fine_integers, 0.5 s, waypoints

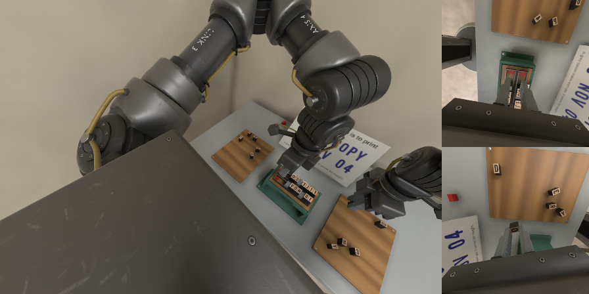R 482 -105 95, 0 1 -100, -93 -37 -1, 17. L 393 87 133, 0 1 -100, 100 0 0, 21. Base. Camera 97 53 550, 38 45 -80, 77 -64 0
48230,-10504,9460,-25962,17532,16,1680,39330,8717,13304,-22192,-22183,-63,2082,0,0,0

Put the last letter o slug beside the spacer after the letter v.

41734,1290,15180,-24344,19862,68,0,43592,18608,9216,-27732,-14702,3,2082,0,1,0
